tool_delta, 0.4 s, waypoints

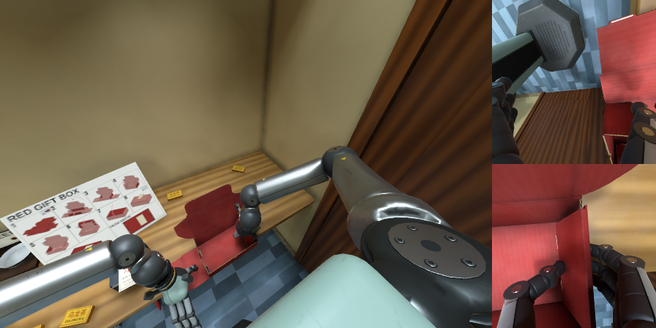R -2 731 380, -7 95 30, 84 -11 53, 24, tips 0 -20 142, 23 22 145, 0 21 145, -23 21 145. L -174 713 139, 34 94 -8, -18 14 97, 126, tips 0 89 137, 23 -87 139, 0 -87 139, -23 -87 139. Base. Camera 1548, 0 66 75, 100 0 0

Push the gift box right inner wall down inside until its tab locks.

R498501506500499499485t500525488i500485496m500486496r500489497 L504510497496498497500t500505496i500495496m500495496r500495495 B500500500
